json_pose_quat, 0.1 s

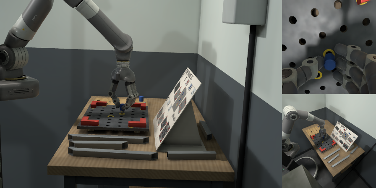R 457 -337 67, 0 -1 -100, 52 -85 1, 21, tips 0 -21 176, 30 19 178, 0 23 179, -30 20 178. Base. Camera -561 -1752 483, 61 77 -21, 79 -62 4
{"arm": {"position": [0.457, -0.337, 0.067], "rotation": [0.006, 0.963, 0.271, 0.000], "gripper": 0.021, "thumb": [0.000, -0.021, 0.176], "index": [0.030, 0.019, 0.178], "middle": [0.000, 0.023, 0.179], "ring": [-0.030, 0.020, 0.178]}, "base": [0.000, 0.000, 0.000]}

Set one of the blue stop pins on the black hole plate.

{"arm": {"position": [0.456, -0.335, 0.062], "rotation": [0.006, 0.963, 0.271, 0.004], "gripper": 0.005, "thumb": [0.000, -0.016, 0.175], "index": [0.030, 0.018, 0.178], "middle": [0.000, 0.018, 0.178], "ring": [-0.030, 0.019, 0.178]}}
